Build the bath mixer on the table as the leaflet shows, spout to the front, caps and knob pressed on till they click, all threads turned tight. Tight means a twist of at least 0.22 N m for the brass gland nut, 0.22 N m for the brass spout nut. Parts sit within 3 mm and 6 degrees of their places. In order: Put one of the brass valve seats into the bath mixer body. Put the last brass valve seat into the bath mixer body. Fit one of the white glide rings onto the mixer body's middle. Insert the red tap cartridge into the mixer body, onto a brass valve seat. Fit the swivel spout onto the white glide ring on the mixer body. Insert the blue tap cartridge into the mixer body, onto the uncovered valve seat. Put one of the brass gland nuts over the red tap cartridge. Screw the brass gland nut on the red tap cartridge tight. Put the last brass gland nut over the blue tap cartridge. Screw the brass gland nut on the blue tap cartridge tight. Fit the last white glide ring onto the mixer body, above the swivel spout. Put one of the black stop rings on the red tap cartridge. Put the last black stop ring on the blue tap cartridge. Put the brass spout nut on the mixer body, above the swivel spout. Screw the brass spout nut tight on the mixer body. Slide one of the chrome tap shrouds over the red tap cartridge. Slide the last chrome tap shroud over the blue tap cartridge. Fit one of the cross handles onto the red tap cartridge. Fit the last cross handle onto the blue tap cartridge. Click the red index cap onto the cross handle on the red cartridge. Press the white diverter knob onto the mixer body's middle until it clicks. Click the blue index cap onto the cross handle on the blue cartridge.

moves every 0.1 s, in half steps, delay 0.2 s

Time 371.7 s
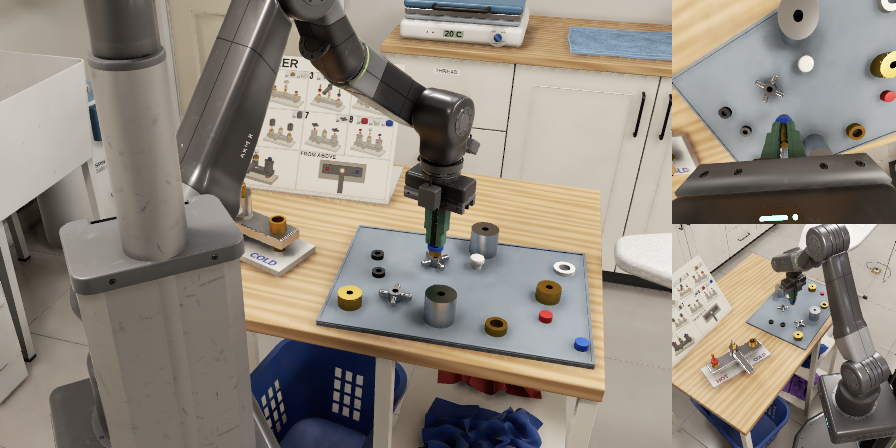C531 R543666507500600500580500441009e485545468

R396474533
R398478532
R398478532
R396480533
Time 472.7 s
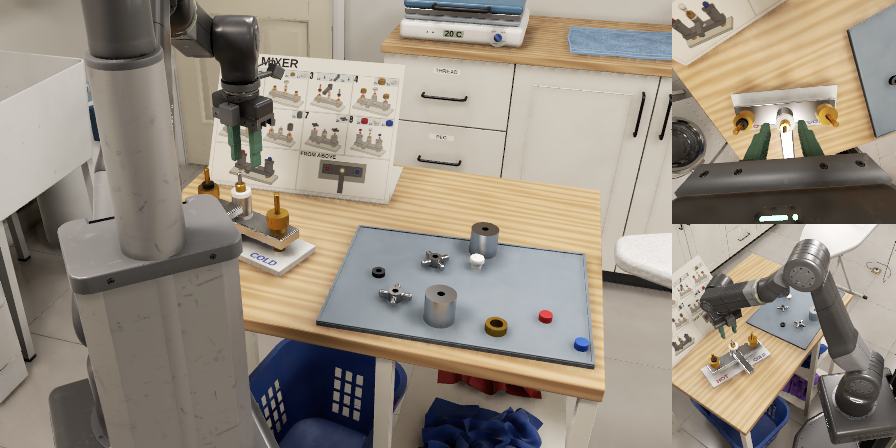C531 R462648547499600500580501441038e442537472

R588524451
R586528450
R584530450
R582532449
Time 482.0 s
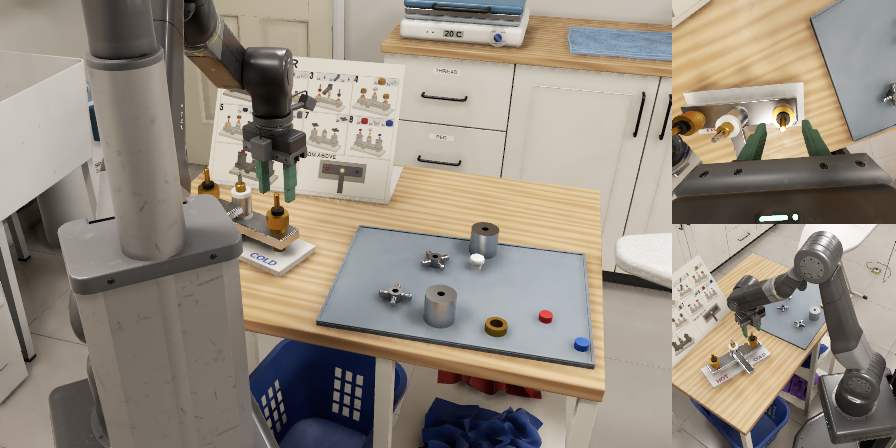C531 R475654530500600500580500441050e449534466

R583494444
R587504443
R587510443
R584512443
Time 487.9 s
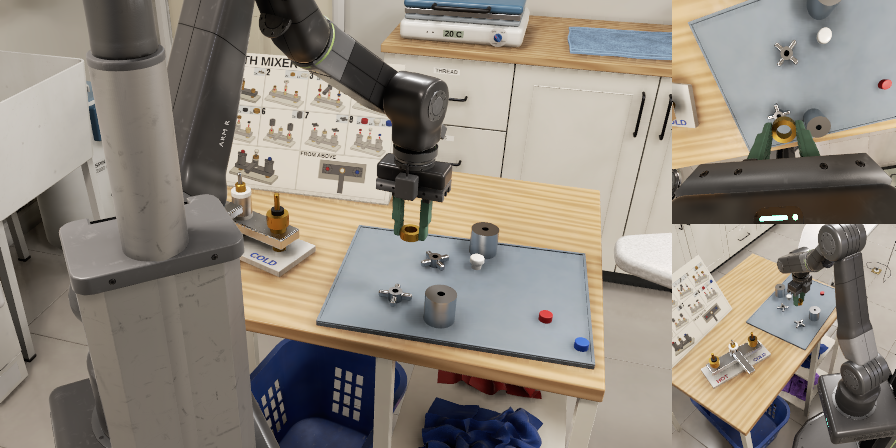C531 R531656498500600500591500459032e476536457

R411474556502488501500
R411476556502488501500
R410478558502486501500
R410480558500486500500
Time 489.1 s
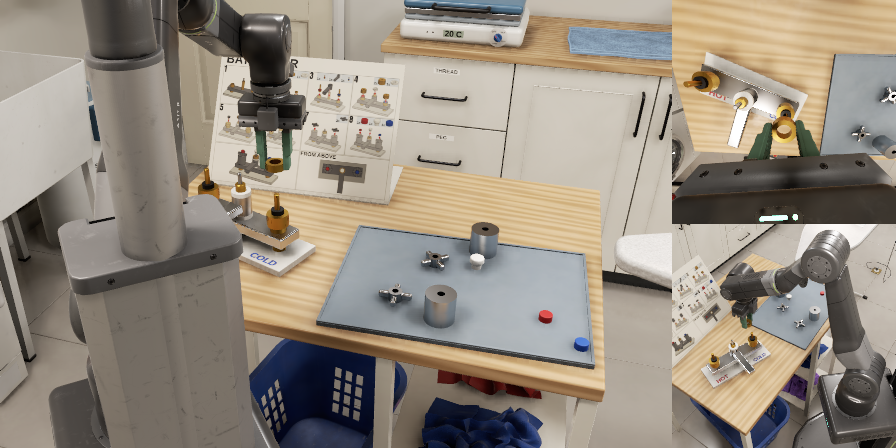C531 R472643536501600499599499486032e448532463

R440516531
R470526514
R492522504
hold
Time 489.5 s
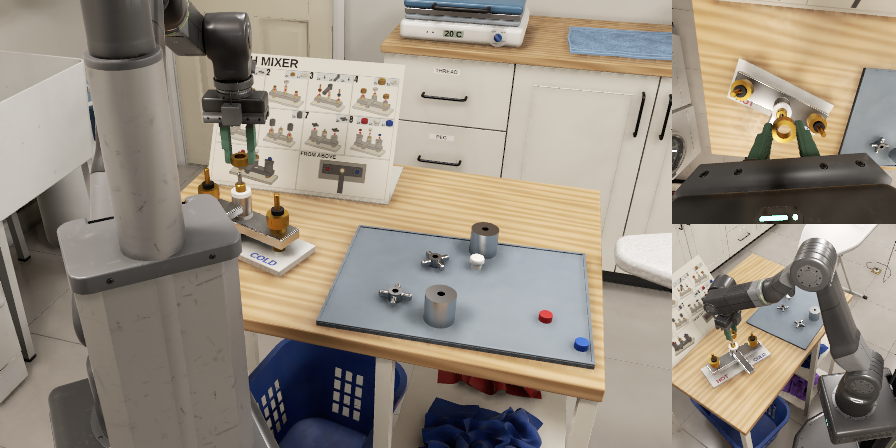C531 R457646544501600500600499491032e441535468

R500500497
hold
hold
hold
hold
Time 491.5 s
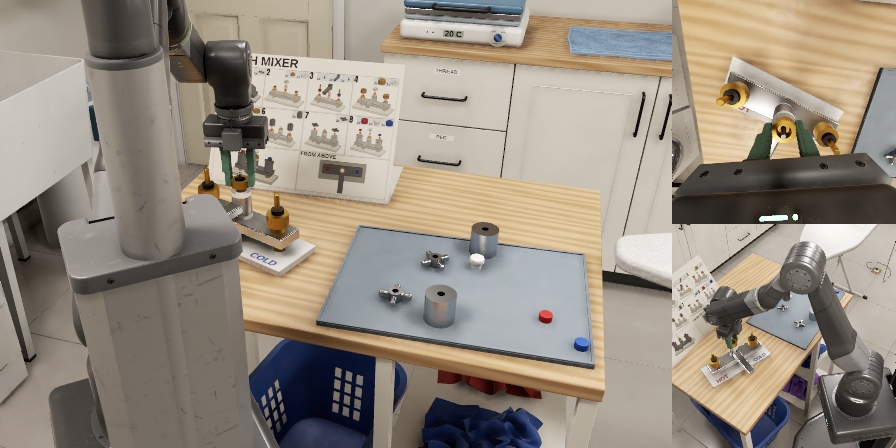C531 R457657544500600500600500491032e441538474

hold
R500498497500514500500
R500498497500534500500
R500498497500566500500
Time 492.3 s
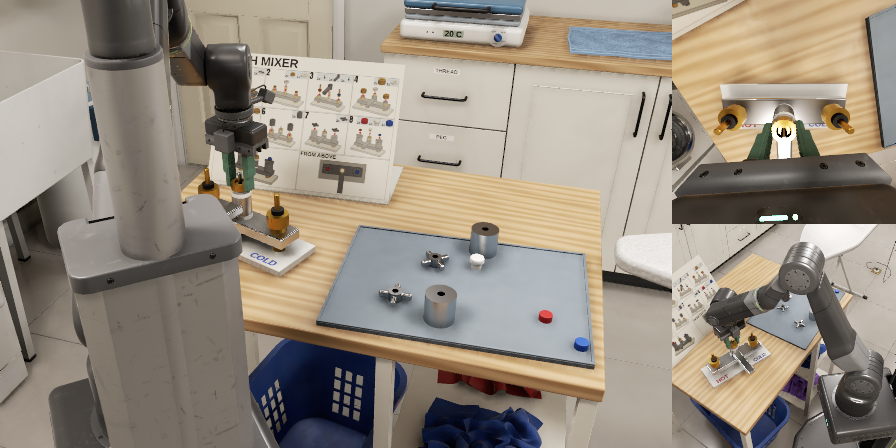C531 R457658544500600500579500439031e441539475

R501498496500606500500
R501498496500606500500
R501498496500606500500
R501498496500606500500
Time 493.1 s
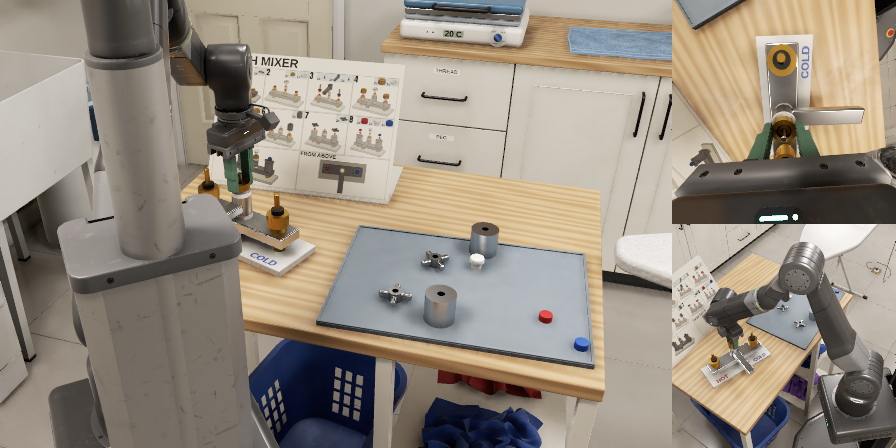C531 R457658544500600500437500422031e441539475

R501498496500568500500
R501498496500538500500
R501498496500514500500
hold
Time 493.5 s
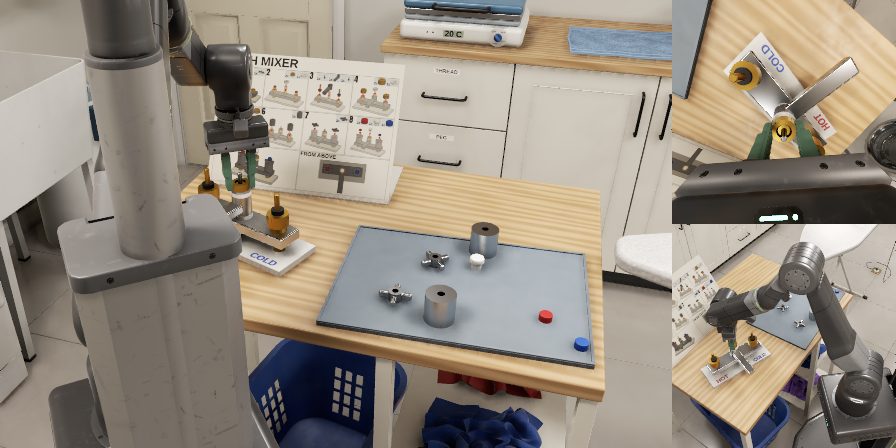C531 R457658544500600500405500470031e441539475

hold
R501498496500498500511
R501496496500494500500
R501496496500486500500
R501496496500472500500
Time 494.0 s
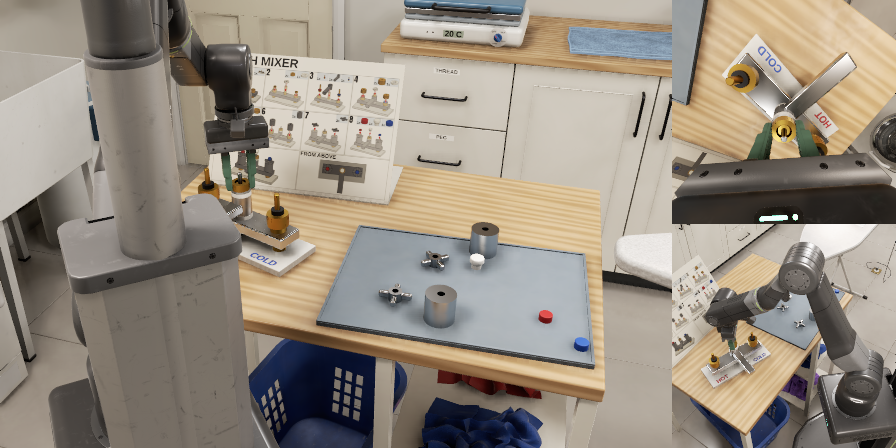C531 R457658544500600500404500473031e441539475

R500498497500438500500
R498498499500406500500
R498498499500392500500
R498498499500390500500
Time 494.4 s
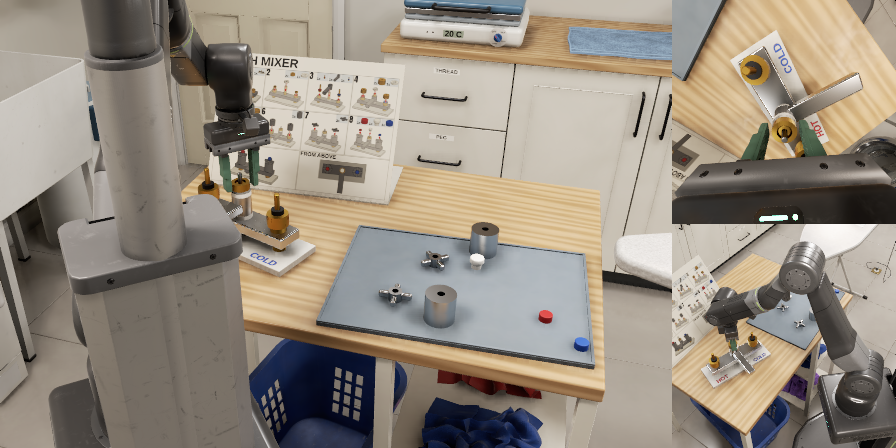C531 R457658543500600500419500442042e441539475

R500498497500390500500
R500498497500390500500
R500498497500390500500
R498500499500390500500
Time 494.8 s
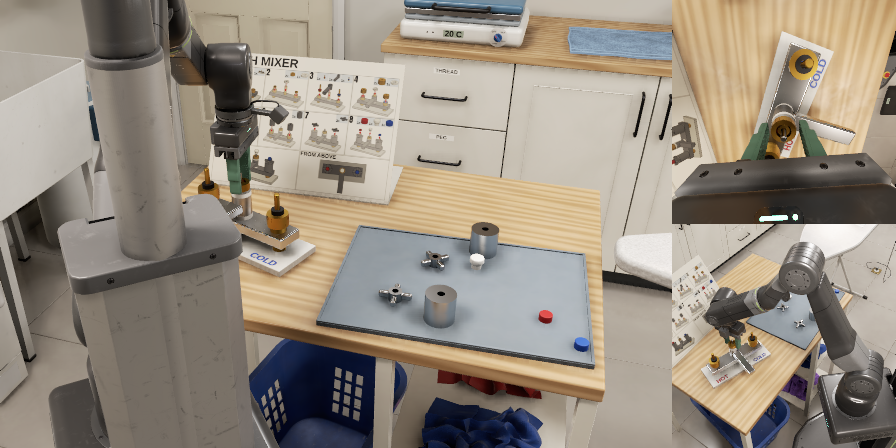C531 R457658543500600500488500401042e441539475

R500500497500390500500
R500498497500390500500
R500498497500390500500
R500498497500390500500
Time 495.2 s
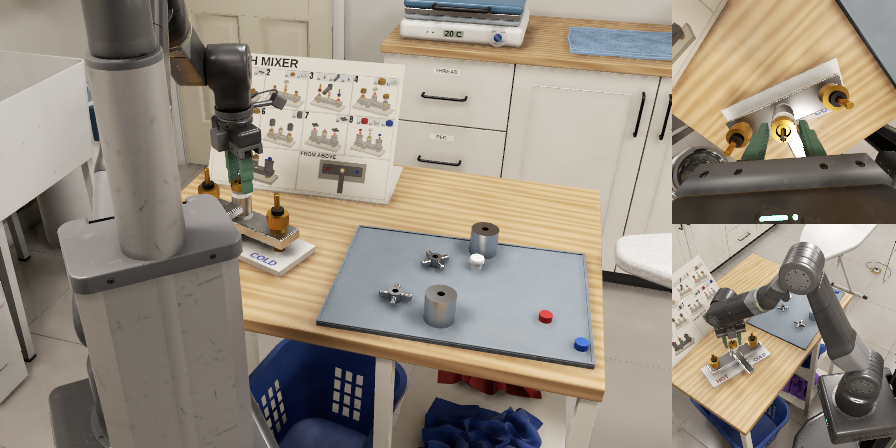C531 R457658544500600500565500424042e441539475

R500498497500390500500
R500498497500388500500
R500498497500388500500
R498498499500390500500
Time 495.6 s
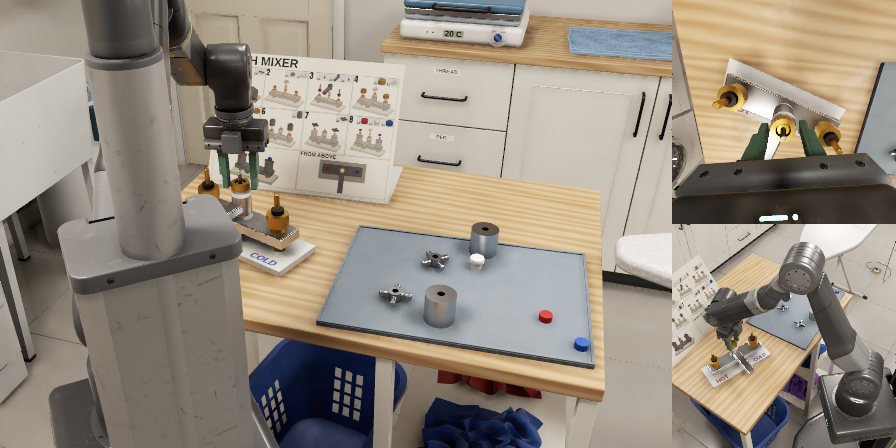C531 R457658544500600500600500497042e441539475

R498498499500390500500
R500498497500390500500
R500498497500390500500
R500498497500390500500
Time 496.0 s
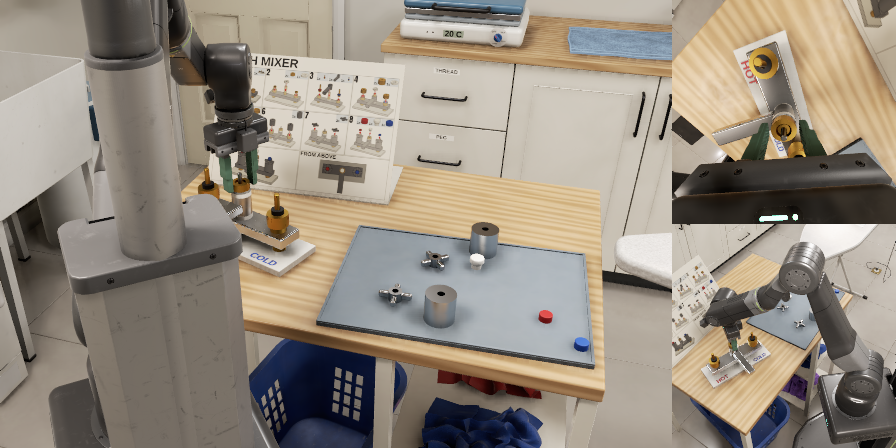C531 R457658544500600500569500572042e441539475

R500498497500390500500
R500498497500390500500
R500498497500390500500
R500500497500390500500
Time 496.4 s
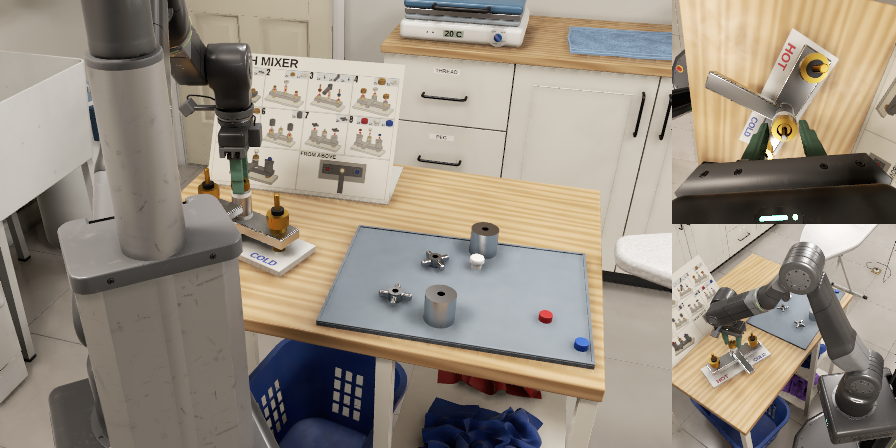C531 R457658544500600500494500600042e441539475

R498500499500390500500
R498498499500392500500
R500498497500408500500
R500498497502430501500
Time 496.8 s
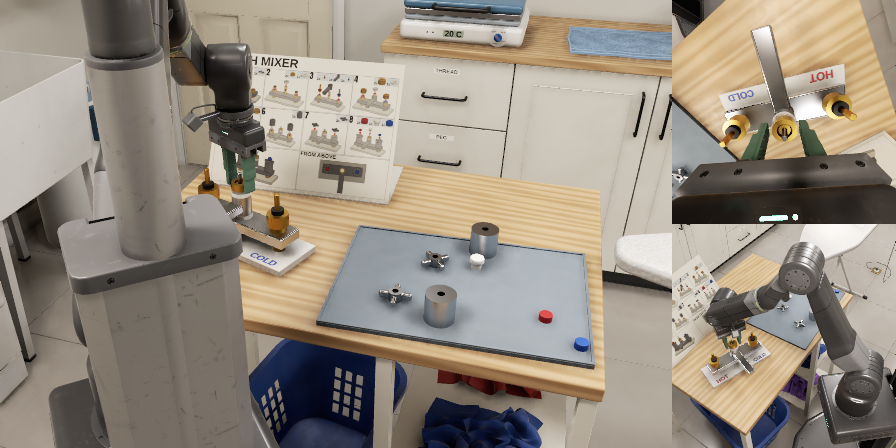C531 R457658544500600500422500563042e441539475

R500498497502460501500
hold
hold
hold
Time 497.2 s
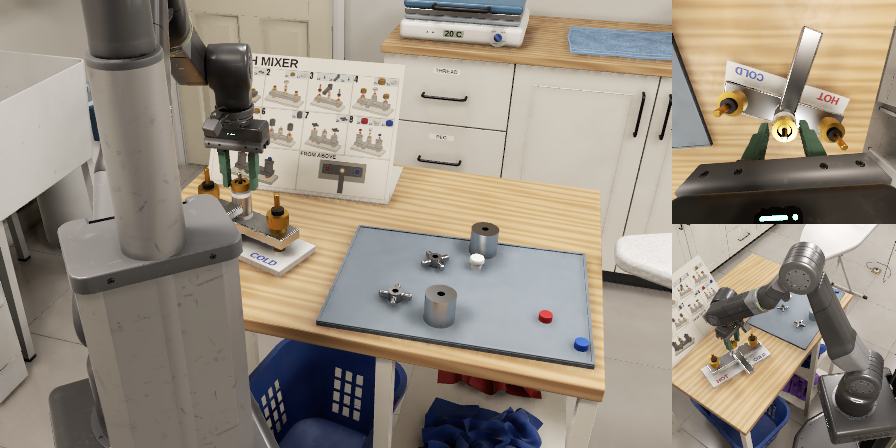C531 R457658544500600500403500524042e441539475

R500498497500502500483
R498498499500504500500
R498498499500514500500
R498498496500532500500
R500498497500564500500
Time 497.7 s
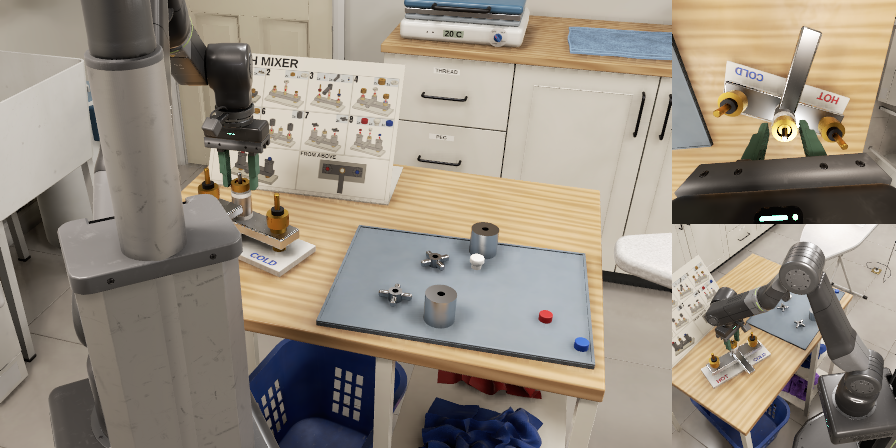C531 R457658544500600500404500527039e441539475

R500498497500594500500
R500498497500608500500
R500498497500610500500
R500498497498610499500
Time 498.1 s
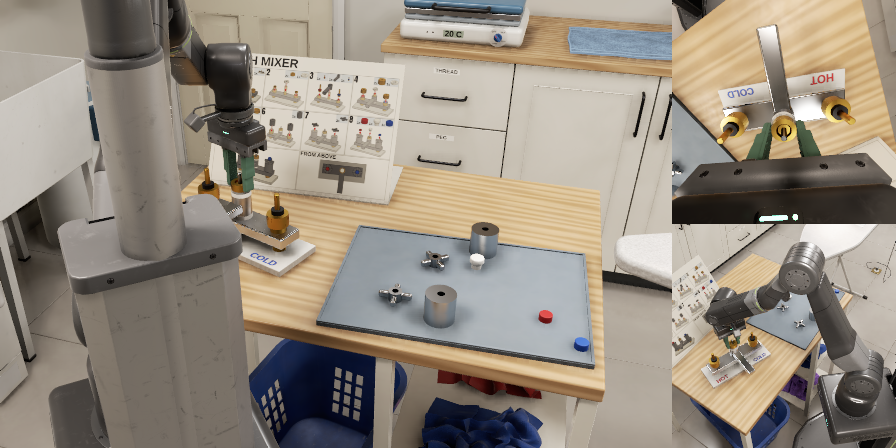C531 R457658544500600500431500573033e441539475

R500498497498610499500
R500498497500610500500
R500498497500610500500
R500498497500610500500
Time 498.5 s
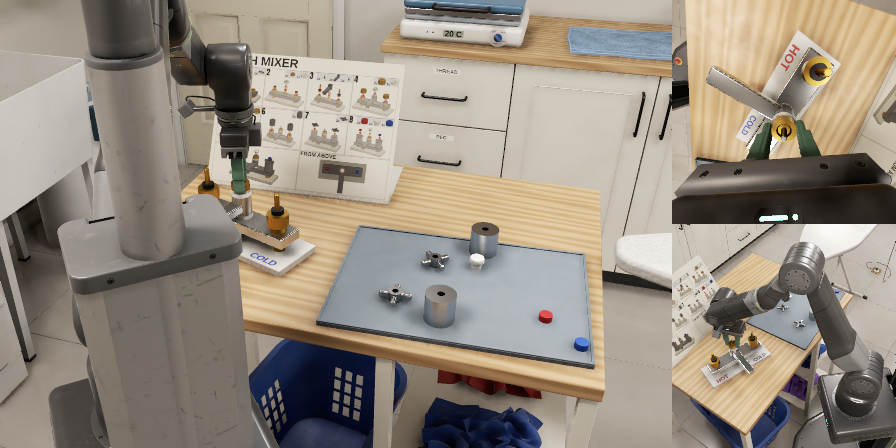C531 R457658544500600500507500600033e441539475

R500498497500610500500
R500498497498610499500
R500498497498610499500
R500498497500610500500
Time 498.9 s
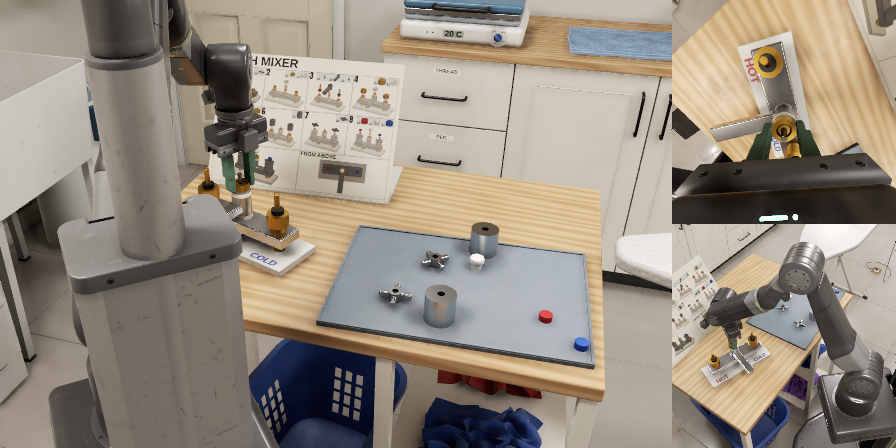C531 R457658544500600500578500562033e441539475

R500498497500610500500
R500498497500610500500
R500498497501610498500
R500498497501612498500
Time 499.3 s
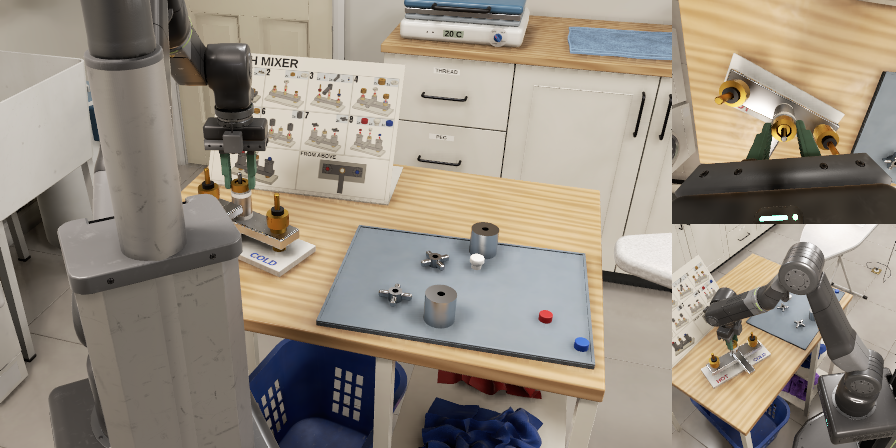C531 R457658544500600499599500484033e441539475

R500498497500612500500
R500498497500610500500
R500498497501610498500
R500498497501610498500
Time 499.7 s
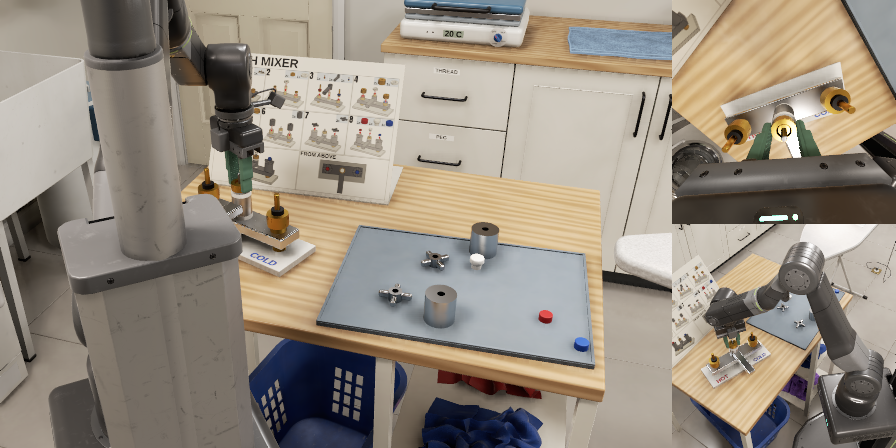C531 R457658544500600500555500416033e441539475

R500498497500610500500
R500498497500610500500
R500498497500610500500
R500498497500610500500
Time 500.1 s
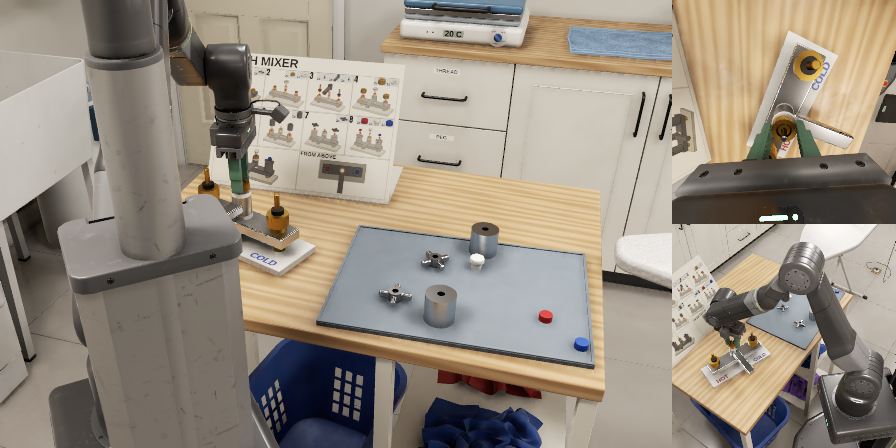C531 R457658544500600500475500403033e441539475

R500498497501608498500
R500498497501592498500
R500498497500570500500
R500498497500540500500
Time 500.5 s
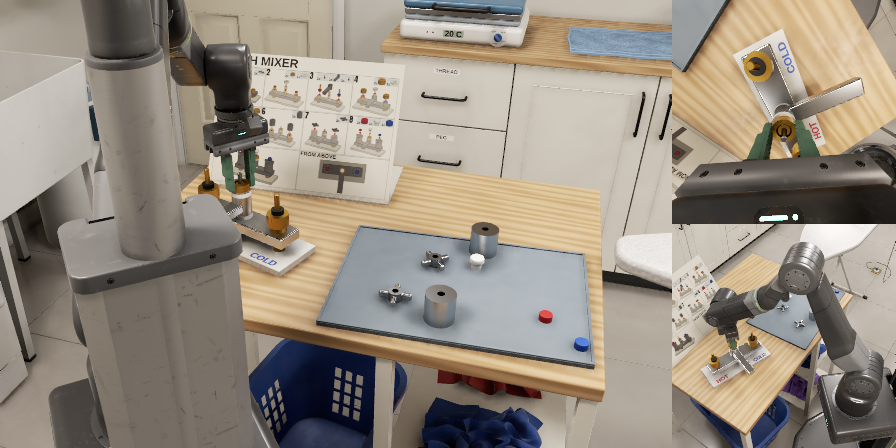C531 R457658544500600500413500451032e441539475

hold
hold
hold
R500498497500500500511
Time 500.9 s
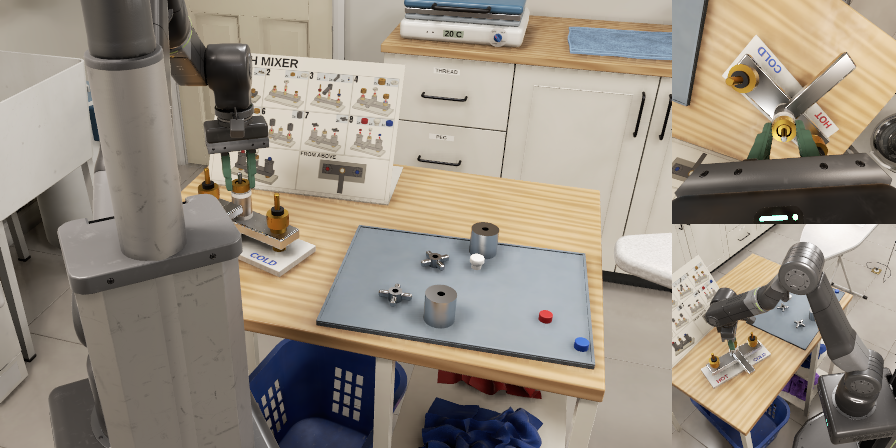C531 R457658544500600500404500473032e441539475

R500498497500496500500
R500498497500486500500
R500498497500472500500
R500498497500440500500
R500500497500408500500
R500500497502392501500
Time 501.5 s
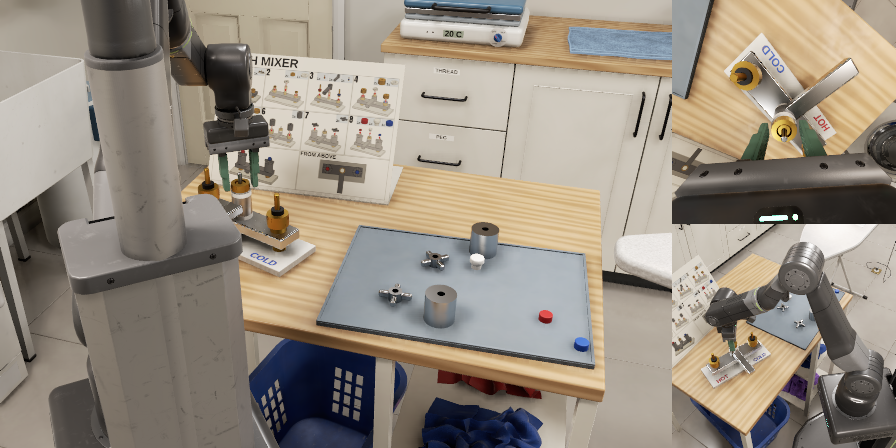C531 R457658544500600499407500463043e441539475

R500498497502390501500
R500496497500390500500
R498498499500390500500
R498500499500390500500
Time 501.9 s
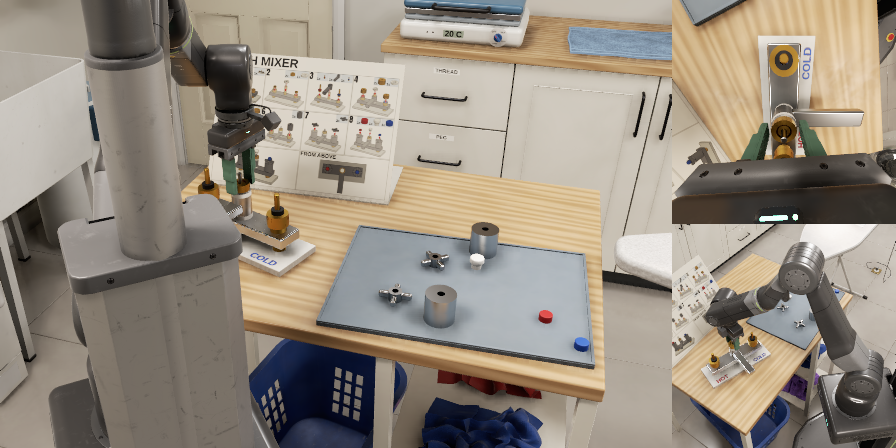C531 R457658544500600500457500410043e441539475

R500498497500390500500
R500498497500390500500
R500498497500390500500
R500498497500390500500
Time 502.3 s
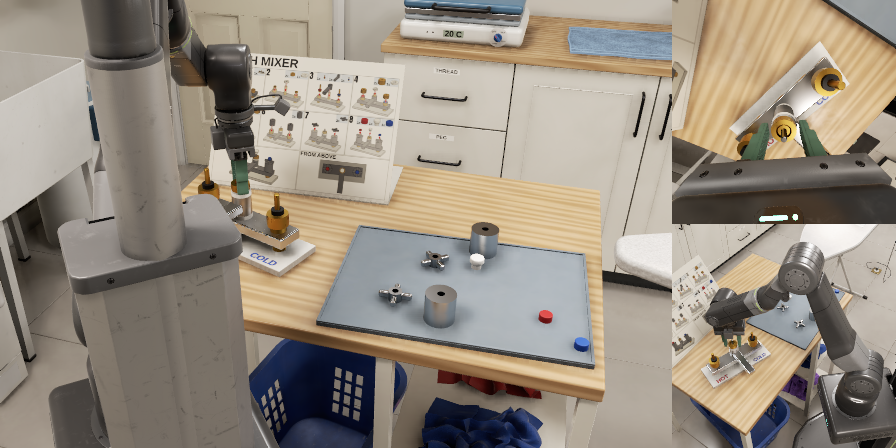C531 R457658544500600500538500407043e441539475

R500498497500390500500
R500498497500390500500
R500498497500390500500
R500498497500390500500
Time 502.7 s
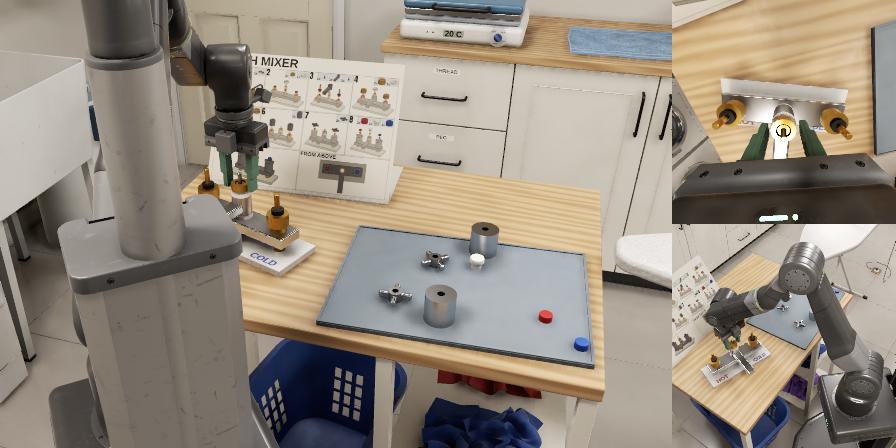C531 R457658544500600500594500465043e441539475

R500500497500390500500
R498500499500390500500
R498498499500390500500
R500498497500388500500
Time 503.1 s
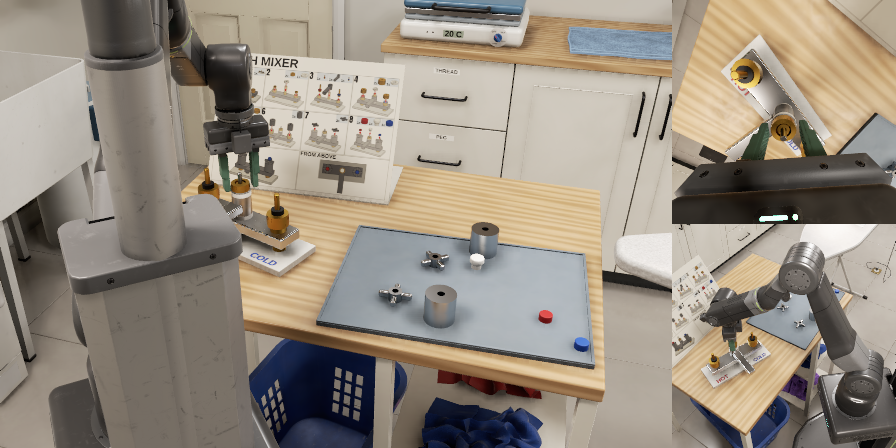C531 R457658544500600500589500546043e441539475

R500498497500388500500
R500498497500390500500
R500498497500390500500
R500498497500390500500
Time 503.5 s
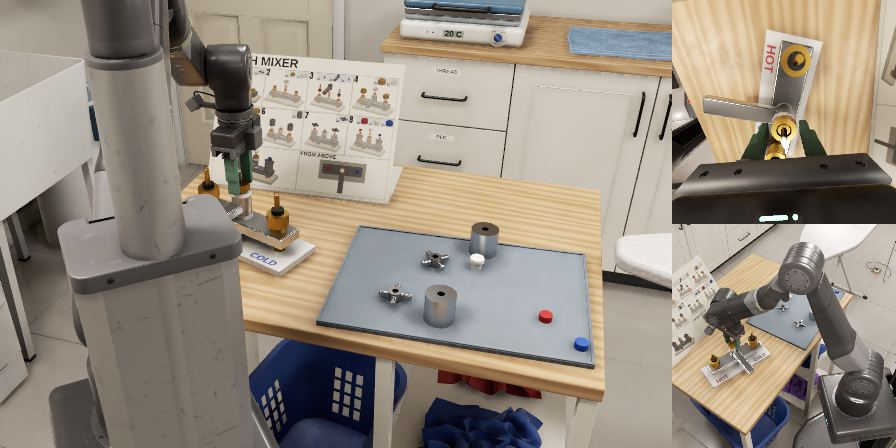C531 R457658544500600500525500597043e441539475

R500498497500390500500
R498498499500390500500
R498498499502394501500
R500498497502408501500
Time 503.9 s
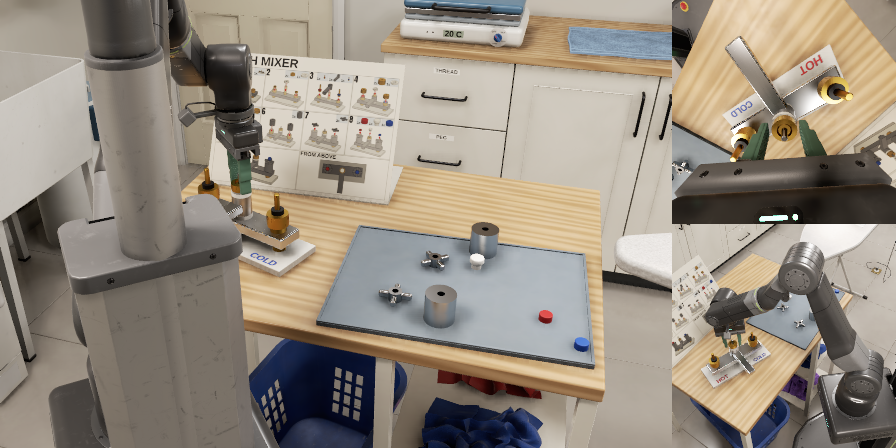C531 R457658544500600500446501584043e441539475

R501498496500428500500
R498498496500460500500
hold
hold
